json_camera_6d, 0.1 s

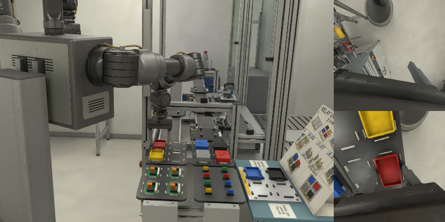R -33 145 1616, -2 96 26, -100 -3 5, 69. L -438 -270 1573, -2 96 26, -84 -16 51, 110. Base. Camera 598, 2 -96 -26
{"right": {"position": [-0.033, 0.145, 1.616], "rotation": [-0.054, 0.263, -0.963, -0.998, -0.029, 0.048], "gripper": 0.069}, "left": {"position": [-0.438, -0.270, 1.573], "rotation": [-0.535, 0.211, -0.818, -0.845, -0.156, 0.512], "gripper": 0.110}, "base": [0.000, 0.000, 0.000]}

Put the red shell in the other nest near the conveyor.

{"right": {"position": [-0.033, 0.147, 1.617], "rotation": [-0.053, 0.263, -0.963, -0.998, -0.029, 0.047], "gripper": 0.069}, "left": {"position": [-0.438, -0.269, 1.573], "rotation": [-0.535, 0.212, -0.818, -0.845, -0.156, 0.512], "gripper": 0.110}, "base": [0.000, 0.000, 0.000]}
